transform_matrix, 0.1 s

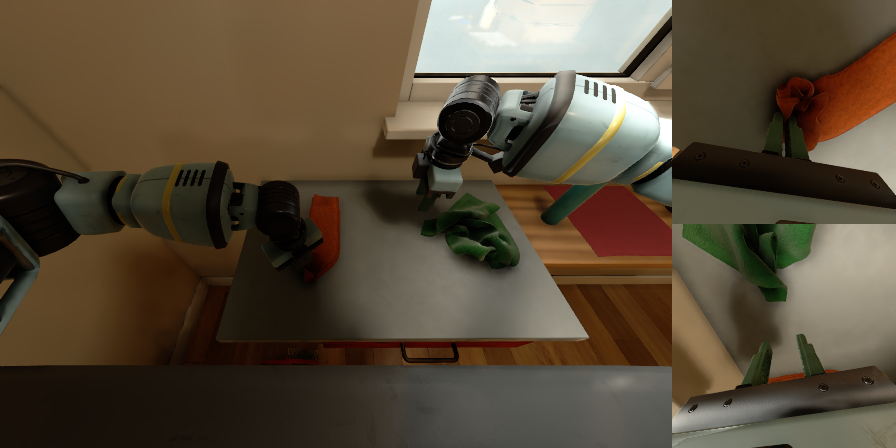R 538 -193 285, 13 -1 -99, -99 9 -13, 36. L 439 79 163, 5 -7 -100, 60 -80 8, 6. Base. Head 0 52. Camera 176 0 654, 62 0 -79, 0 -100 0
right matrix: -0.092 -0.987 0.133 0.538 -0.996 0.091 -0.011 -0.193 -0.001 -0.133 -0.991 0.285; gripper: 0.036
left matrix: 0.802 0.596 0.045 0.439 0.598 -0.799 -0.067 0.079 -0.004 0.081 -0.997 0.163; gripper: 0.006
base: 0.000 0.000 0.000
head: 0.000 0.907

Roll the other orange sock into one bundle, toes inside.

right matrix: -0.092 -0.987 0.133 0.538 -0.996 0.091 -0.011 -0.192 -0.001 -0.133 -0.991 0.285
left matrix: 0.801 0.598 0.038 0.438 0.599 -0.798 -0.062 0.081 -0.006 0.072 -0.997 0.161; gripper: 0.000
head: 0.002 0.908
